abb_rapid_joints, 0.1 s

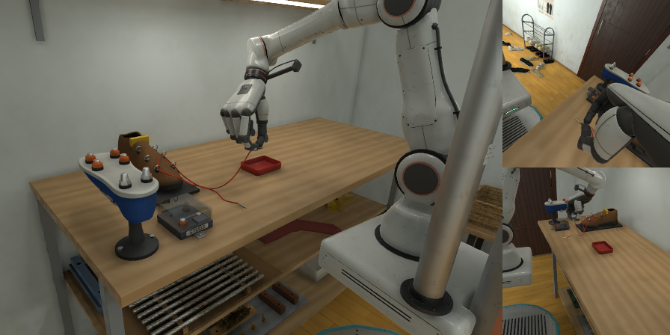R joints -11 13 100 0 106 -137, 441 189 138, -20 -9 -97, -37 93 -1, 0, tips 25 56 155, 26 78 157, 9 63 94, -14 59 84, -30 57 76. Torso joints 390. Base. Camera -268 726 445, 75 -55 -37, -58 -82 4
MoveAbsJ [-10.8,13.0,100.2,-0.1,105.7,-137.5], vmax, fine, tool0;
g_MoveTo 0.0;
Set_thumb [24.7,55.7,154.7];
Set_index [26.1,77.6,156.5];
Set_middle [9.4,62.8,94.3];
Set_ring [-13.9,59.3,84.1];
Set_little [-30.3,57.4,76.3];
Set_torso [389.6];
Set_base [0.0,0.0,0.0];

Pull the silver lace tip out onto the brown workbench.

MoveAbsJ [-9.7,12.0,105.8,6.1,95.2,-137.4], vmax, fine, tool0;
Set_thumb [24.9,59.6,152.6];
Set_index [26.4,74.6,154.7];
Set_middle [9.3,62.8,92.9];
Set_ring [-14.0,59.9,81.8];
Set_little [-30.4,58.4,74.8];
Set_base [0.0,-0.1,0.0];
